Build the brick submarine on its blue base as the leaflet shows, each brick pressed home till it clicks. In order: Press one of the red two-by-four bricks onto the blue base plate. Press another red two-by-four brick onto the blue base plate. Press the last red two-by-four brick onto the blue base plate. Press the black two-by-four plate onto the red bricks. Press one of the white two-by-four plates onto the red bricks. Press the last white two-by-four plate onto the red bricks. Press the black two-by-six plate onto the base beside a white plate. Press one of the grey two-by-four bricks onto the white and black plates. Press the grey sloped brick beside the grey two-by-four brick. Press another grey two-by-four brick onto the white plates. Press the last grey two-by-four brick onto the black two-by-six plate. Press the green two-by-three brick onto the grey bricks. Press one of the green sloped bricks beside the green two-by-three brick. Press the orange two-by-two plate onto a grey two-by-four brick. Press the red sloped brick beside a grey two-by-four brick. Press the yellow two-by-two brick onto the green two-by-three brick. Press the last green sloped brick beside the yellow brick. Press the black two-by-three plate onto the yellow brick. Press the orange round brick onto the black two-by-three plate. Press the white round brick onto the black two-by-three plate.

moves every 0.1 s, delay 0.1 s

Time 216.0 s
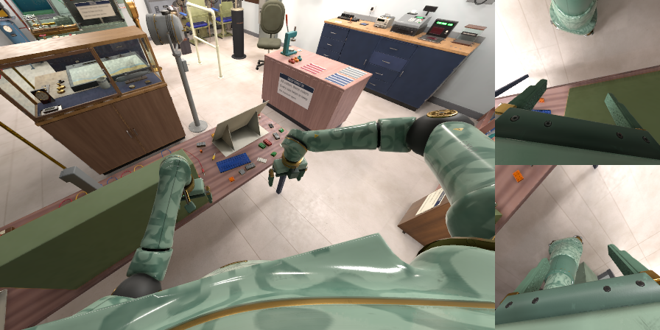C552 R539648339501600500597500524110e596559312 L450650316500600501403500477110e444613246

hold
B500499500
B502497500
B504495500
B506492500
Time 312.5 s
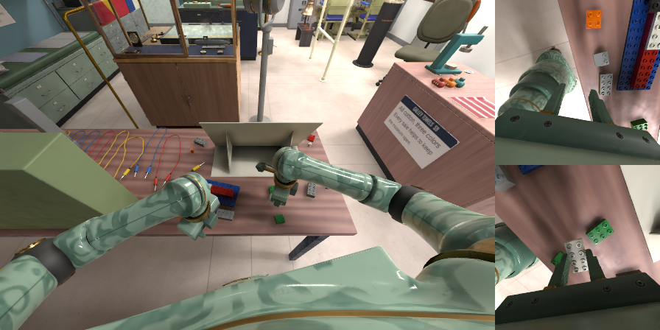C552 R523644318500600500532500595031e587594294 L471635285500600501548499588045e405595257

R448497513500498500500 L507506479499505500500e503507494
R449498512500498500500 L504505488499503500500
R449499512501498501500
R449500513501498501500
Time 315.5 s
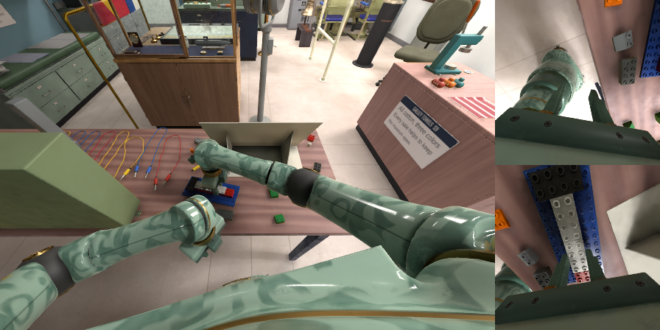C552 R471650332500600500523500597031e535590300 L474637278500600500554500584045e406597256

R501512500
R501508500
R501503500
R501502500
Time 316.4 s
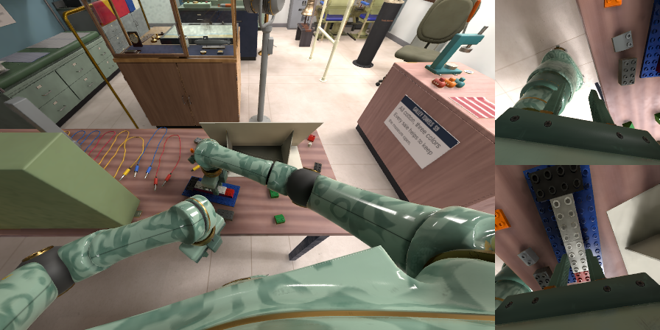C552 R471650331500600500523500597031e536590300 L474637277500600500554500584045e406597255

hold
R500500499500500500514
hold
hold
hold
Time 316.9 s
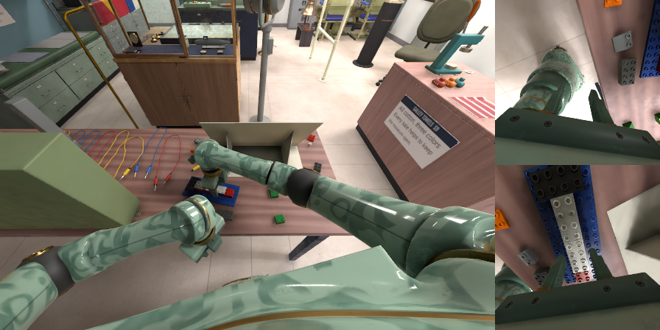C552 R471650331500600500523500597045e536590300 L474637277500600500554500584045e406597255

R501499500
R501495500 L507500500500501500500
R501490500 L516500500
R508483500500503500500 L527499500500501500500
R519478500500508500540 L535498501500502500500
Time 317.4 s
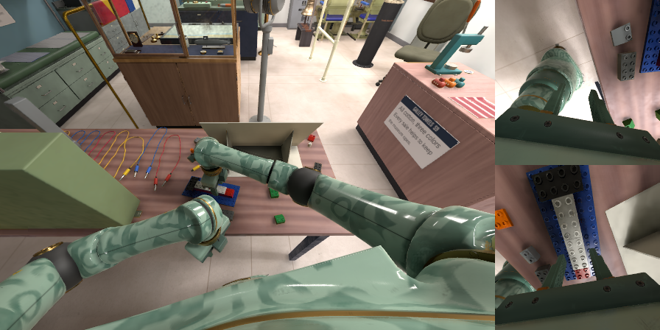C552 R473646331500600500525500597045e538590301 L481637277500600500555500583045e412597259

R532476501500511500540 L537500501500502500500e534504514
R543477501499511500540 L533502501500502500500e531506508
R549480501499511500525 L523504500
R551484501499512499500 L513506499
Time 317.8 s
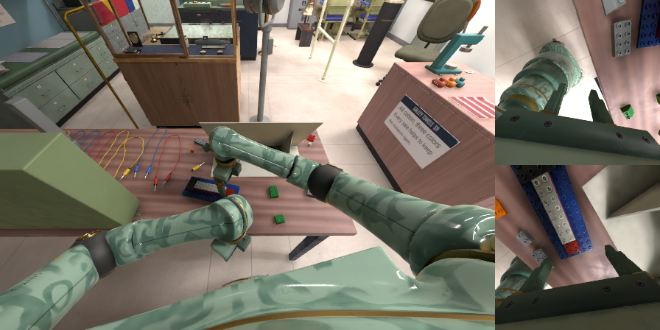C552 R486637332499600500538500592110e550590303 L493638278500600500557500582045e423599264

R552487501499512499500 L506505499500501500500
R553488501500512499500
R554490501500511500500
R554491501499511500500e548492492
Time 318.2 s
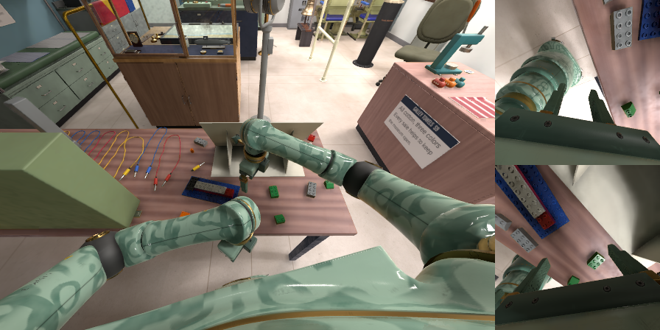C552 R509631333499600501554499584110e572589304 L496639278500600500558501581045e426600264

R554492501499512499500e545491489
R554493501499512499500e545489486
R554494501499511500500e544487483
R554494501499511500500e542485481
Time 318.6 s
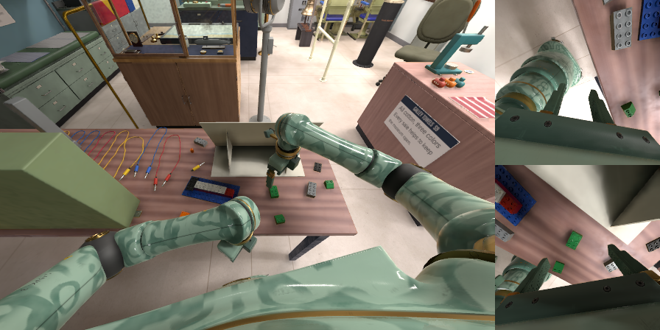C552 R532628333499600500568500574110e593585300 L496639278500600500558500581045e426600264

R554495501500512499500e539484480
R553496502500512499500e537483478
R553496502500511500500e535481477
R554496501500511500500e532479476
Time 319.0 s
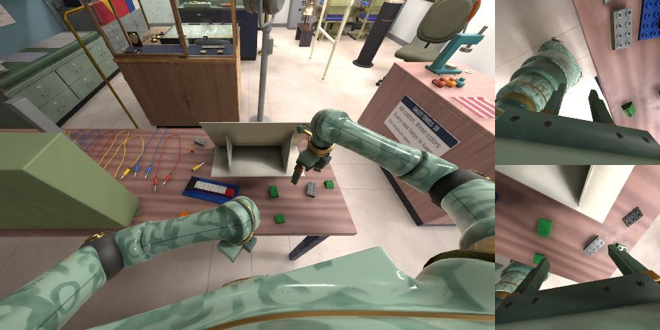C552 R556626335500600500579500561110e610578291 L496639278500600500558500581045e426600263

R554497501499511499500
R554497501500511499500
R553498501500512500500
R554498501500512500500
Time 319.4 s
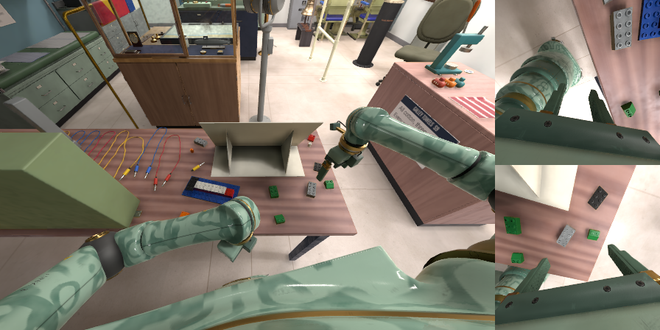C552 R579625335500600500589500547110e624568280 L495639278500600500558500581045e426600263

R553498501500511500500
R553499502500511500500
R553500502500511500500
R553501501500511499500
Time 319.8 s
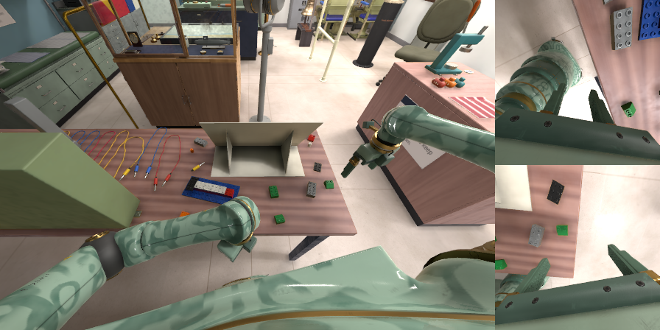C552 R606624336499600500596501529110e632552271 L495639278500600500558500581045e426600263

R547502501500512499500
R538503501500512500500
R527504500500510500500
R517503500500507499500
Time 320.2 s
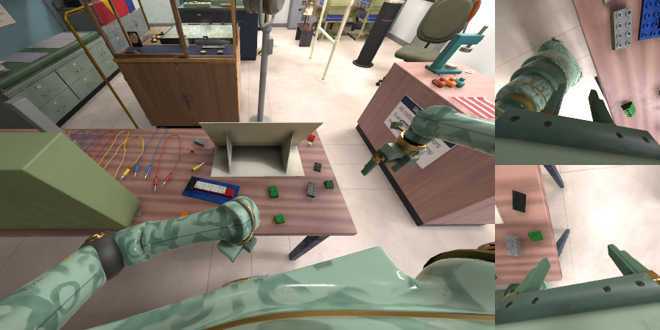C552 R623626337499600500599501512110e634547270 L495639278500600500558501581045e426600263

R509502500500504499500
hold
R500500499
hold
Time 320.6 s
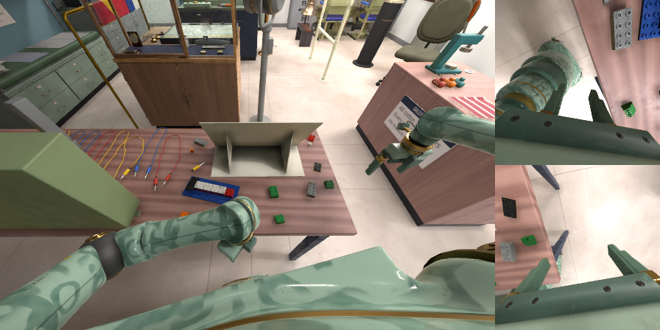C552 R625626337500600500600500508110e634547270 L495639278500600500558501581045e426600263

hold
hold
B501499502
B504497508
B509492520
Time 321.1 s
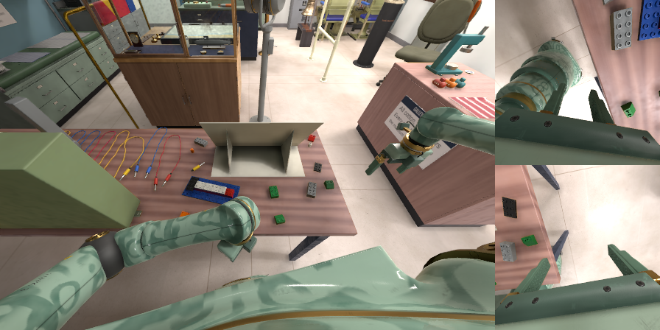C552 R625626337500600500600500508110e634547270 L495639278500600500558500581045e426600264

B515488532
B521484543
B526480552
B528478558
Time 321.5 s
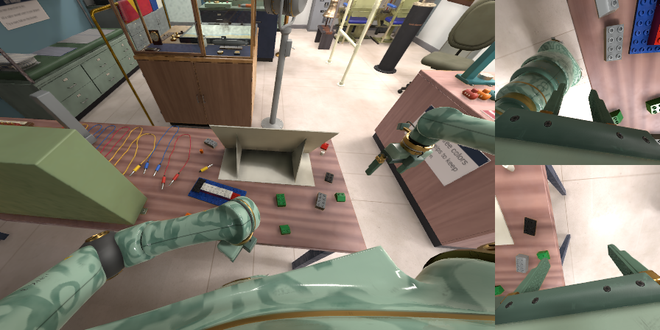C552 R625626337500600500600500508110e634547266 L495639278500600500558500581045e426600264

B530477562
B531477563
B530477561
B527479556
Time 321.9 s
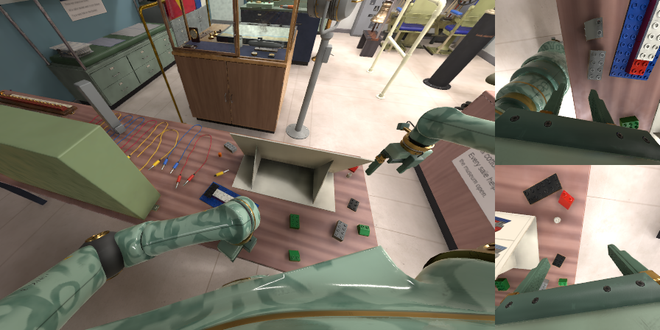C552 R625626337500600500600500508110e634547265 L495639278500600500558501581045e426600263

B524481549
B519485540
B514489530
B508493517
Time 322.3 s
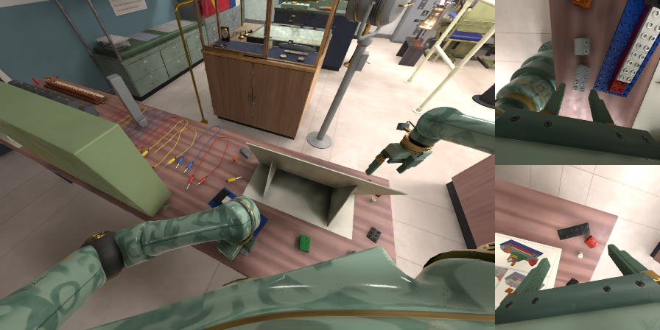C552 R625627337500600500600500508110e634547267 L495639278500600499558501581045e426600263

hold
hold
hold
hold
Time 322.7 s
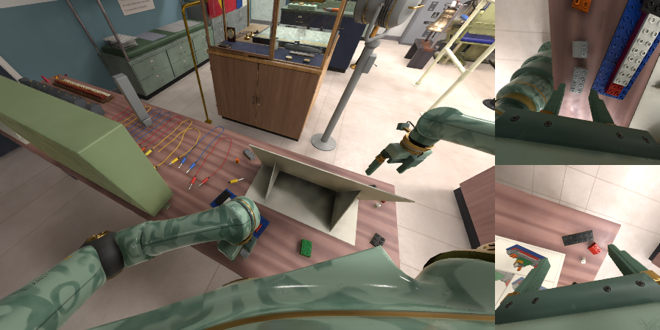C552 R625626337500600500600500508110e633547270 L495639278500600500558500581045e426600264

hold
hold
hold
R500508499
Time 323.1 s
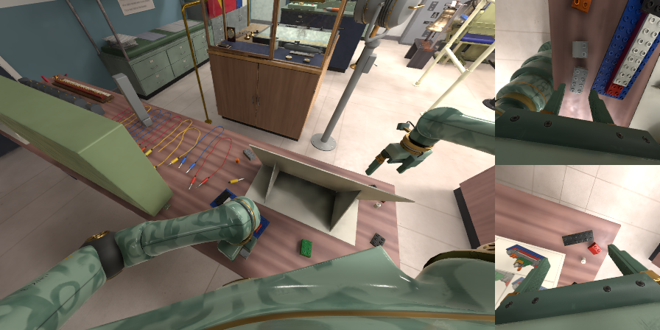C552 R625626337500600500600500508110e634547270 L495639278500600500558501581045e426600264

R501517499
R502527498
R503532498500501500500
R502532498
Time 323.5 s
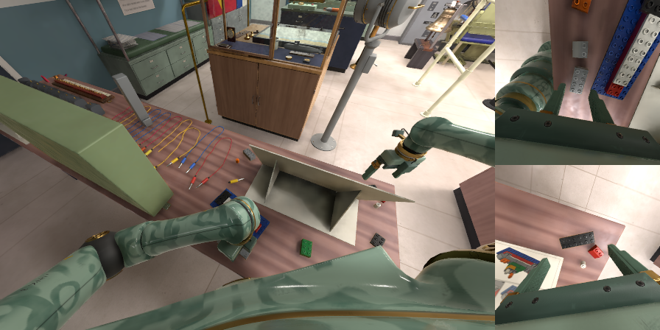C552 R626635336500600500600500508110e633551270 L495639278500600500558501581045e426600263

R501527499
R500519499
R500512499
R500507499
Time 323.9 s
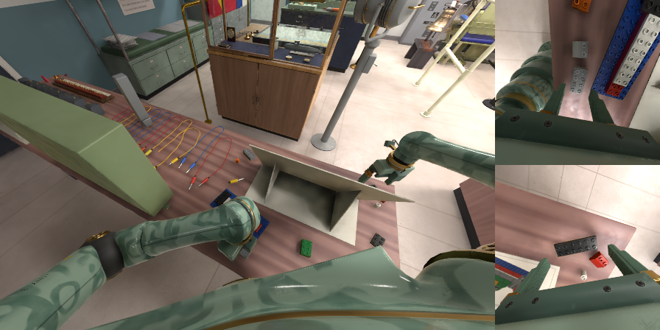C552 R626646336500600500600500508110e631560271 L495639278500600500558501581045e426600263

R499505500
R500502500
hold
hold
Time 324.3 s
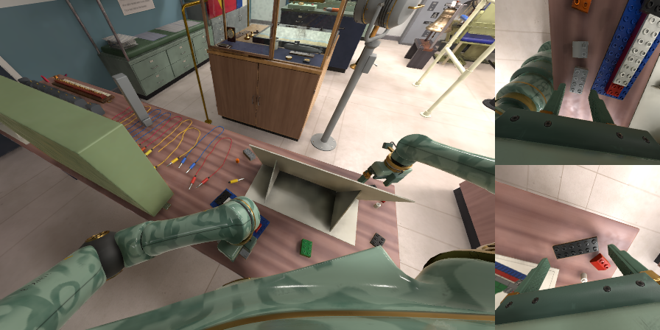C552 R626648336500600500600500508110e630561271 L495639278500600500558501581045e426600263

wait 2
L501504500500501500500
R500501500 L501509500
R498507501 L501516500
R497512502500501500500 L500521499
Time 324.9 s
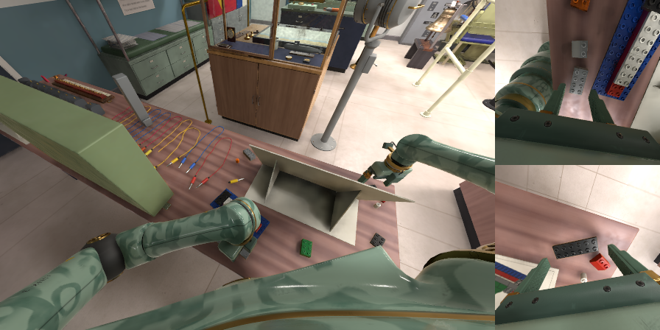C552 R626648336500600500600500508110e630563271 L496642278500600500559501581045e427602261

R498515501 L500523499
R499514500 L500522500
R500511500 L500517499
R500508500 L499510499
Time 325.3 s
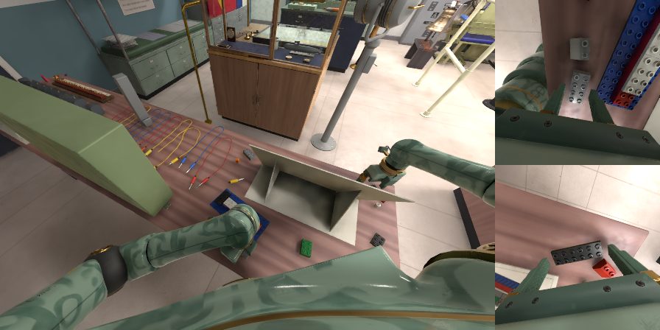C552 R625655337500600500600500507110e628568272 L496652278499600499559501581045e428605256

L499504500
hold
hold
R500500500500500500460 L500499500500500500460
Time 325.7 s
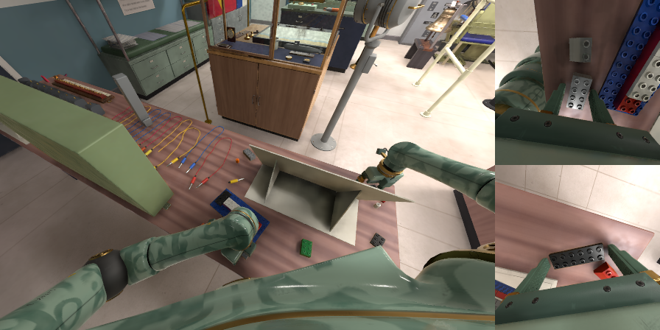C552 R625656337500600500600500507110e627568272 L496654278500600500559501581045e427606255

R500500500500500500460 L500500500500500500460
R499499499500500500460 L500500500500500500460
R500499499500500500490 L500500499500500500490
R500500500500500500490 L500500499501500500490
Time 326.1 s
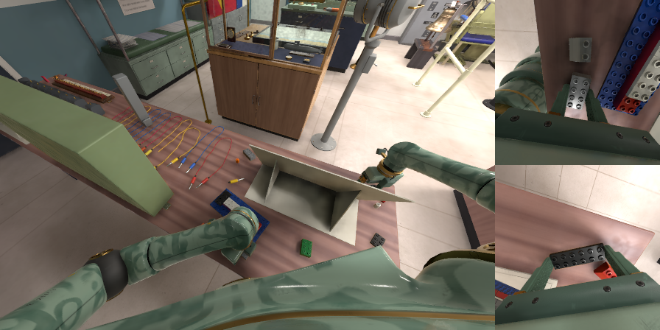C552 R625656337500600500600500507095e627568272 L496654278499600499559501581030e427606256

R500500500500500500490 L500500500501500500490
L500500500
hold
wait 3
R500495500 L500496500e501501499
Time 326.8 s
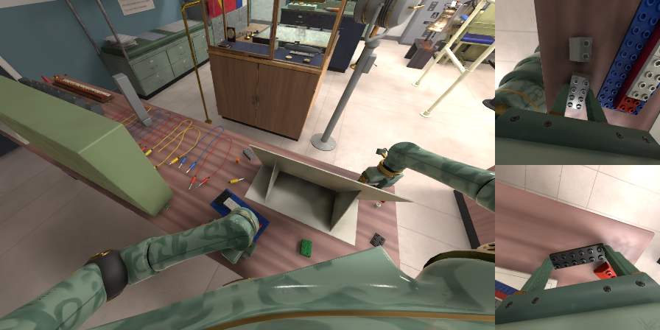C552 R625656337500600500600500507094e627568272 L496654278500600500559500581030e427606256

R500489500 L500491500e501500501
R500482500 L500485499e500496505
R499477500 L500481500e500494509
R499474499 L500479500
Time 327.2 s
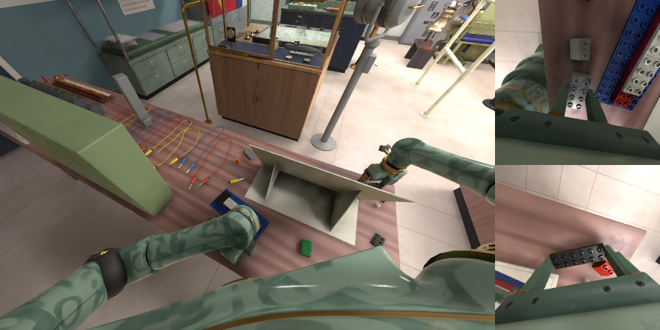C552 R625651337500600500600500507094e629565272 L496649278500600500559500581030e427605256

R500475499 L500479500
R500480500 L500483500
R499488500500500500500 L500490500
R500494500 L500495499
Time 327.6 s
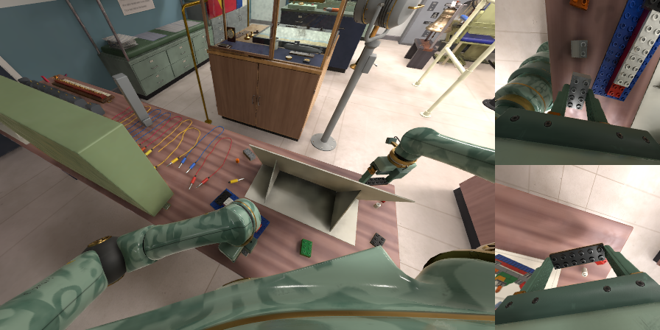C552 R625641337500600500600500507094e632557271 L496641278500600500559500581030e427601262

hold
hold
hold
B497500495
B490500482
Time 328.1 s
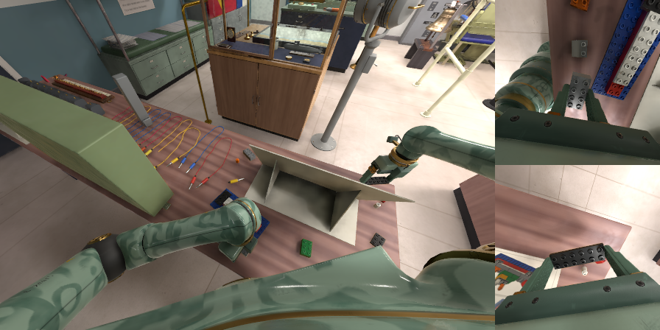C552 R625641337500600500600500507094e632557270 L496640278499600500559500581030e427601262

B480500464
B472501449
B468501443
B470501446
